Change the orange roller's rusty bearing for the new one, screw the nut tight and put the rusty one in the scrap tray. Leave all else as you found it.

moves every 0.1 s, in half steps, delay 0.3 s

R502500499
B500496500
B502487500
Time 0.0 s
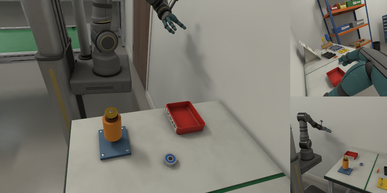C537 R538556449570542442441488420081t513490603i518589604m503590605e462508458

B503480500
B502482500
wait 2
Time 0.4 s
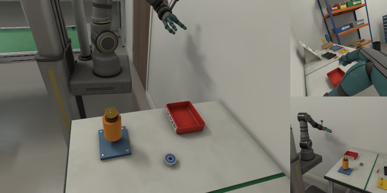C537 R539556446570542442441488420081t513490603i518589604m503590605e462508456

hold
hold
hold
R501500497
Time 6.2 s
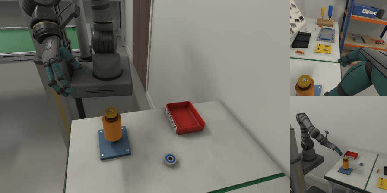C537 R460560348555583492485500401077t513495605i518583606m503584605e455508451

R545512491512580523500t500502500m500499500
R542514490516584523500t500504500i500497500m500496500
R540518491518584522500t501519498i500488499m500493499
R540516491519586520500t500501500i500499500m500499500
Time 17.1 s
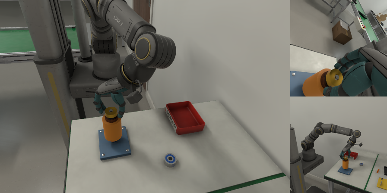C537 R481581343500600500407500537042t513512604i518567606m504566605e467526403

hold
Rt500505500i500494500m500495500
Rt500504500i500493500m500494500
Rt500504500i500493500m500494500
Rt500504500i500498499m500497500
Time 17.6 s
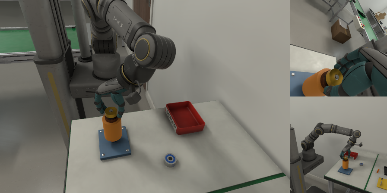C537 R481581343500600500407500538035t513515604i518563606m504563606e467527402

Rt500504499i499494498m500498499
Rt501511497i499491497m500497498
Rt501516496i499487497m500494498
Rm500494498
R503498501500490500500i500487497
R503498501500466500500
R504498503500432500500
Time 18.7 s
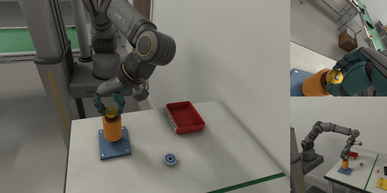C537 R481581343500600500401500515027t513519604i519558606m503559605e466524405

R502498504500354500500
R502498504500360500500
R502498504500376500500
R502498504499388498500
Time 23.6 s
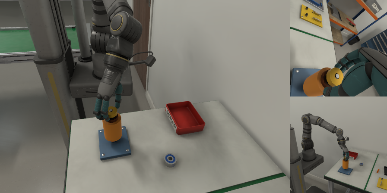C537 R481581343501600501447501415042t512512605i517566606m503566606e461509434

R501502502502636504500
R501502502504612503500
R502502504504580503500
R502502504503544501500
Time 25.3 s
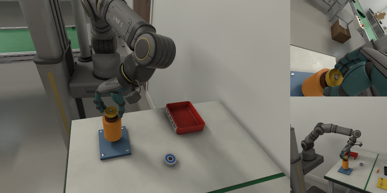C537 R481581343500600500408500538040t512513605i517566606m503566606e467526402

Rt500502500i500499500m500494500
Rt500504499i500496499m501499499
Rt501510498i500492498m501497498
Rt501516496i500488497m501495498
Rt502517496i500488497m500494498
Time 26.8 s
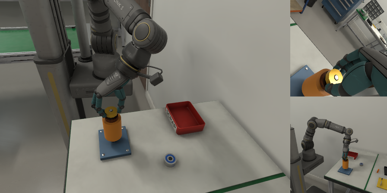C537 R481581343500600501410501456027t513519604i518558606m503558605e462515417

R502500504499390498500
R501500502499400498500
R501498502499404498500
R501498502497408499500
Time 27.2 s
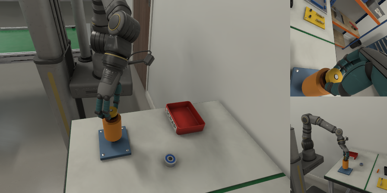C537 R481581343499600501469501405026t514520604i518560606m503558606e461509437

R500498500499406498500
R500500500499398498500
R502498499501388497500
R503498501500376496500t498514496i500485496m501492497e453518423
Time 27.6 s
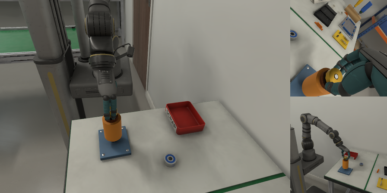C537 R481581343499600500524501403026t514521604i518560606m503559606e461508441

R503498501500364496500
R503498501502358495500
R500498500503354496500
R500498500501352497500t500516496i499488497m500493498
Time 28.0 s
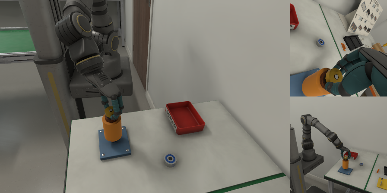C537 R481581343498600500579501438026t514520604i518559606m503558606e457509434

R498498501502354499500
R498498501502370499500
R500500500502396499500
R500500500500432500500
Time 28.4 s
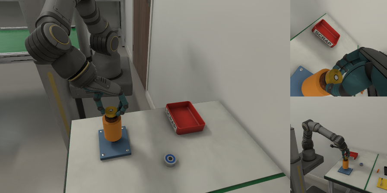C537 R481580343500600499598500519026t512519604i519558606m503558605e448518415

hold
R500498500501488502500t501515496i499490497m501494498
Rt501512497i499492497m501495498
Rt501513497i499491497
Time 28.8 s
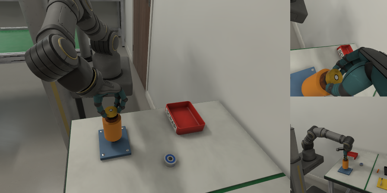C537 R481580343501600500572500570026t512519604i518558606m503558606e449529400

Rt501514497i499489497m501494498
R501498502500502500500t501510498i499492499m500496499
R501498502500508500500t500502500i500498500m500499500
R501498502500518500500t500499500i500501500m500501500
R503500501500538500500t500498500i500501500m500501500
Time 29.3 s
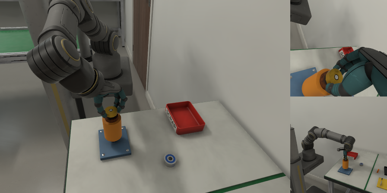C537 R481580343500600500570500572027t512519604i518559605m503558606e450531399

R503500501500562500500t500498500i500502500m500502500e478462542
R503498501500594500500t500498500i500502500m500502500
R503498501500622500500t501494500i500506500m500507500
R503498501500638500500t501495500i500505500
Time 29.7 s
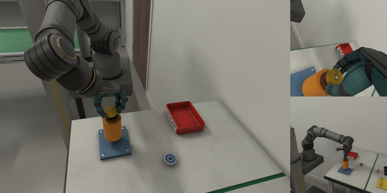C537 R481580343500600500579500561031t512517605i518561606m503560606e449529401

R503498501500646500500t501497500
R501498502500646500500m500501499
R501500502498644501500
R500500500498636501500
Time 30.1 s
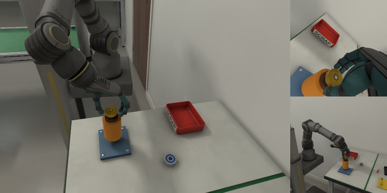C537 R481580343500600500600500497041t513513605i518566606m503566606e447518414

R500498500498626501500
R502498499498614501500
R504496500498604501500
R506496499498596501500
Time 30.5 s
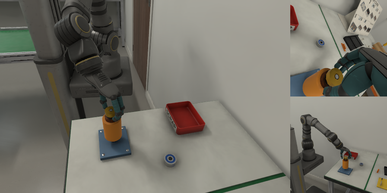C537 R481581343499600501565501424041t513512605i518566606m503566605e456509433

R505496497498594501500
R504498498496596502500
R503496496496602502500
R502496495497614504500e490512436
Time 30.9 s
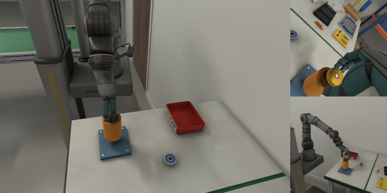C537 R481581344500600502509502400041t513512605i518566606m503566605e461508441

R502496495497628504500
R499496494497640504500
R501496497497646504500
R500498500500648504500e520564370
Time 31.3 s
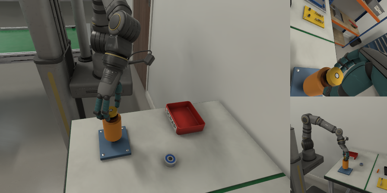C537 R481581344501600502450502413041t513512605i518566606m503566605e461508437

R501502502502646504500
R499502503502628504500
R502502504502604504500
R502500504504568503500
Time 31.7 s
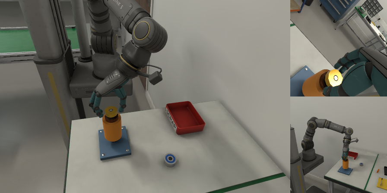C537 R481580343502600500402501480041t513512605i518566606m503566605e462515417

R504500503503536501500
R501500502
hold
hold
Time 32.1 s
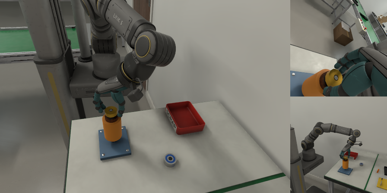C537 R481580343500600500407500536041t513512605i518566606m503566605e466525403

Rt500502500i499498500m500499500
Rt500505500i499495500m500495500
Rt500505500i500494500
Rt500505500i500494500m500495500
Rt500505500i500494500m500495500
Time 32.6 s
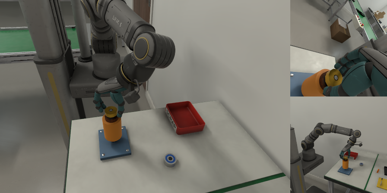C537 R480580343500600500408500539040t513513605i518566606m503566605e466527402

Rt500499500i500493500m500495500
Ri500498499m500495500
Ri500499499m500498500
Rt500508499i500495499m501500500
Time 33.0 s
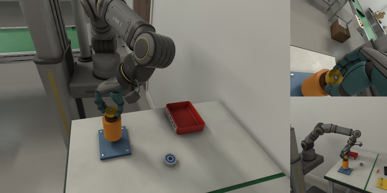C537 R481580343500600500408500539030t513517605i518559606m503560605e467527402

Rt501514498i500490498m501498499
Rt501517496i499488497m501496498
R503500501500482500500t501515497i499488497m500495498
R502500499500456500500e486478522
R503498501500420500500
R503498501500388500500
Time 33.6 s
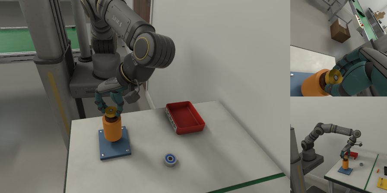C537 R481580343500600501408500539027t513518605i518558606m504558605e466527402

R504498500498366501500i500488497
R504498500498356501500t501516496i500487496e469434618
R504498503500354500500t502517496i500486496m500495499
R504500503500354500500
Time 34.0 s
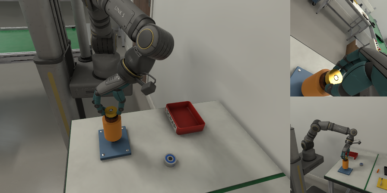C537 R481580343500600501400501491027t513518605i518558606m503558605e464520409

R504500503500364500500
R504500504500380500500t501517496
R504500503499394498500
R502500504499402498500
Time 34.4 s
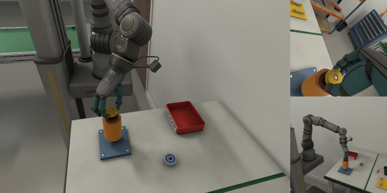C537 R481580343500600501441501419027t513518605i519558606m503557605e460510429

R501498502499406498500
R501500502499408498500
R501500502499404498500
R501498502499396498500
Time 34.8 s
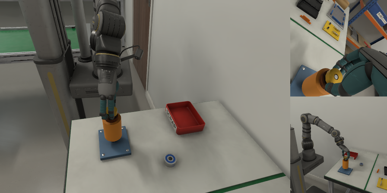C537 R481580343499600501501501400027t513520604i519559606m503558605e461508441

R501498502501386497500
R503498501500372496500e448520417
R501498502500362496500
R501498502502354495500
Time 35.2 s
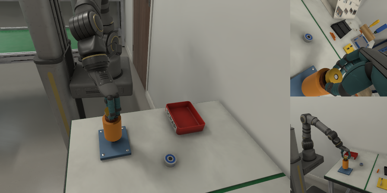C537 R481580343498600500555501417027t513520604i519559606m503558605e459508439

R501498502503352496500
R500500500502352499500
R498500501500358500500
R498500501500380500500
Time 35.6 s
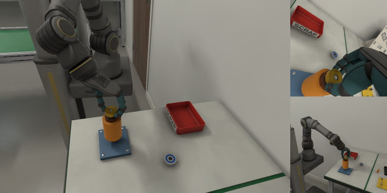C537 R481580343499600499598500482027t513519605i519558606m503558605e450513424

R498500501502406499500
R500500500503444501500
hold
hold
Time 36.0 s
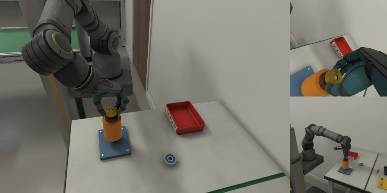C537 R481580343501600499582500557027t513519605i519558606m503558605e447526404

hold
R500500500500500500500
hold
hold
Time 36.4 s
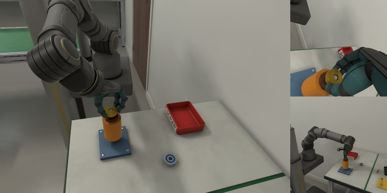C537 R481580343500600500570500571027t513519605i519558606m503558605e449531399

R500500500498506501500t501508498i499492498m500497499
R500500500498516501500t500499500i500499500m500499500
R500500500500534500500i500501500m500501500
R501500502500558500500t500498500i500502500m500502500e477466540
R503498501500590500500i500502500m500502500
R503498501500620500500t500497500i500502500m500502500
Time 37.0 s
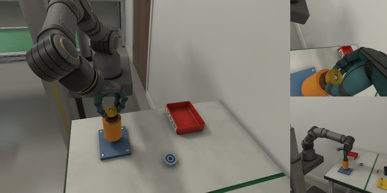C537 R481580343500600500573500568029t513518605i519559606m503559606e449530399

R503498501500638500500t500495500i500507500m500507500
R503500501500646500500i499506500m500506500
R501500502500648500500t500497500i499504499
R500500500500648500500t500499500m501501499
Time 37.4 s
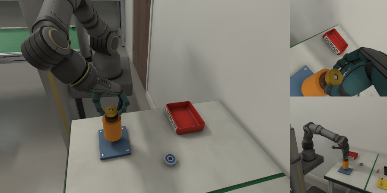C537 R481580343500600500597500522033t512516605i519562606m503561606e446522409

R500498500498640501500
R500498500497632499500
R500498500497620499500
R503498501497608499500
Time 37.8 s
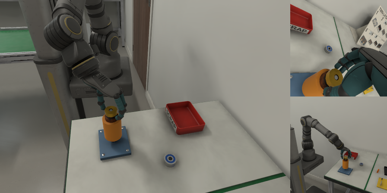C537 R481580343499600501581501442042t512512605i518566605m503566605e453511428

R504498500497598499500
R504498498498594501500
R504498498498598501500
R503496496496602502500
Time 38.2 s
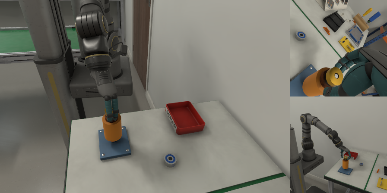C537 R481580344499600502526502404042t512512605i518567605m504566605e460508440

R503496496495612503500e490508443
R500496496495626503500
R497496495496638502500
R498498496497644504500
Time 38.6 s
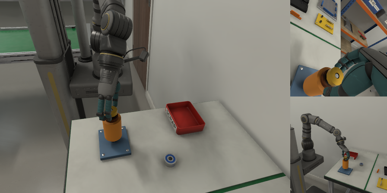C537 R481581344500600502470502405042t512512605i518567605m504566605e461508439

R500500500499646503500
R501502502502648504500
R502502504502634504500e530574398
R502502504504610503500
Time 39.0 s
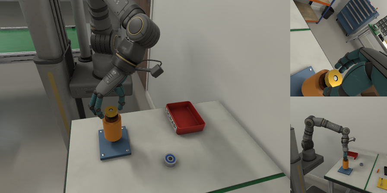C537 R481580342501600500411501454042t512512605i518567605m504566605e460512423

R502502504501576502500
R502502504503542501500
hold
hold
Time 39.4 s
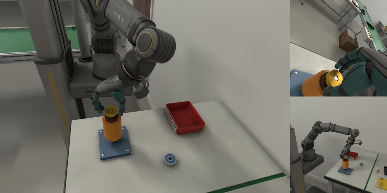C537 R480580343500600500404500527042t512512605i518567605m504566605e465524405

R503500501500500500500
hold
Rt500503500i500498500m500498500
Rt500506500i500495500m500496500
Rm500496500
Rt500505500i500496500m500496500
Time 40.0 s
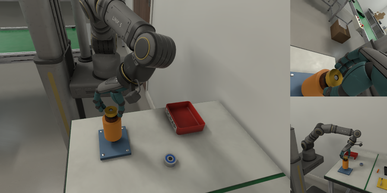C537 R481580343500600500408500538042t512512605i518567605m504566605e466527402

Rt500505500i500496500m500496500
Rt500499500i500496500m500496500
Ri500496500m500496500
Rt500502499i500501500m500501500
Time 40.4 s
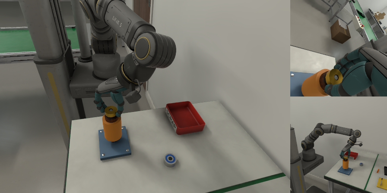C537 R481580343500600500408500538032t512517605i518562605m504562605e466527402

Rt501509498i500497499m500499499
Rt501516497i500493498m500497499
R501498502500496500500t501517496i500489498m500495499
R501498502500474500500
R501498502500448500500i499490498m500495499
R501498502500410500500e476448556
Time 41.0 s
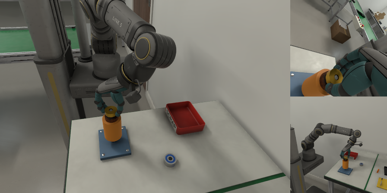C537 R481580343500600500408500538028t513519604i518559605m504560605e466527402

R503498501500382500500
R503498501499362498500t500516496
R502498504500356500500
R502498504500354500500
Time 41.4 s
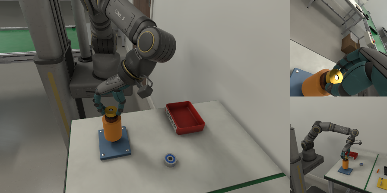C537 R481580343500600501400500505027t513519604i518559605m503559605e464523406

R502498504498356501500
R502500504500368500500
R502500504499382498500
R501498502499394498500
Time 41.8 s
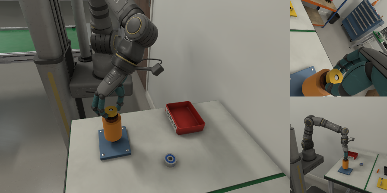C537 R481580343500600501430501429027t513519604i517559605m503559605e460511425

R498498501497402499500
R498498501497406499500
R500498500497408499500
R499498498499400498500t499514497i500488497m500494498
